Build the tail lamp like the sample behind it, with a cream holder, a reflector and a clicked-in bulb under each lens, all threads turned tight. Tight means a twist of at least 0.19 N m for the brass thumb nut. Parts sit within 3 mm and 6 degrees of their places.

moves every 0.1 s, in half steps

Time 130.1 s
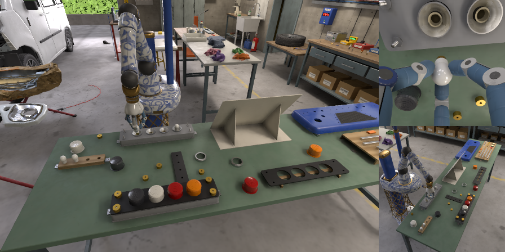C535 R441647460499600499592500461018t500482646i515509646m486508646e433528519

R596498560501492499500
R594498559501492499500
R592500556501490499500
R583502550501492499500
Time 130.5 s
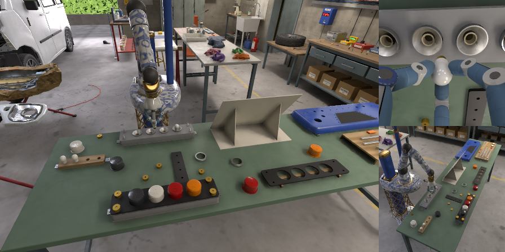C535 R461647473499600499594500466018t500482646i515509646m486508646e441525525

R558512536501494499500
R532520521
R513516507t500514493i482488489m518491490
Ri483488489m517491490
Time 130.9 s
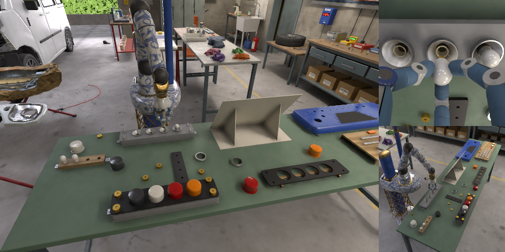C535 R469650478500600500595500469018t500482646i515509646m486508646e444525525

hold
hold
hold
R500512500503500497500
R500524500504500496500
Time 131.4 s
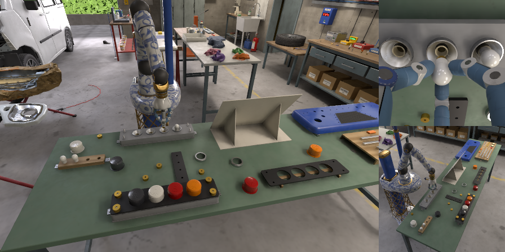C535 R469651478501600500595499469018t500482646i515508646m485508646e444525523

R499528499
R500524500
R500520503
R500516500
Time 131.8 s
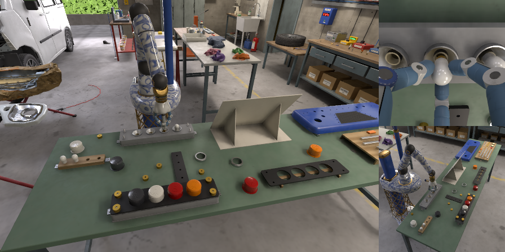C535 R469656478502600502595499469018t500482646i515508646m485508646e444528519

R499516499
R500514500
R500508500
hold
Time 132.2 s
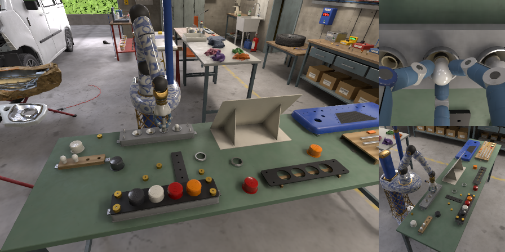C535 R469659478502600502595499469018t500482646i515508646m485508646e444529517

hold
R500502500
R500504500
R500506500
R500508500i482487488m518491489
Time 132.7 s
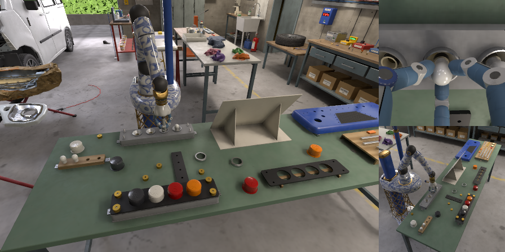C535 R469659478502600502595499469018t500482646i515508646m486508646e445529516

R500510500t500517491i479486486m520489487
R500512500t500519490i477485484m523488486
R500514500i476484483m523488485
R500514500
